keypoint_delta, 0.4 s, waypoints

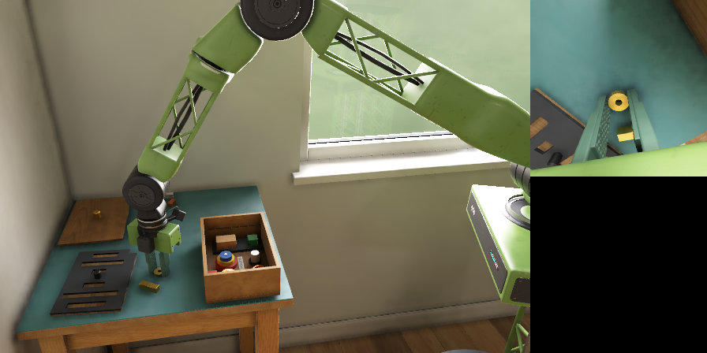R -256 681 829, 0 100 0, 94 0 -35, 25. Base. Camera 681, 0 45 89, 100 0 0

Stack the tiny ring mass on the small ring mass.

R503490499508500499492500505 B500500500
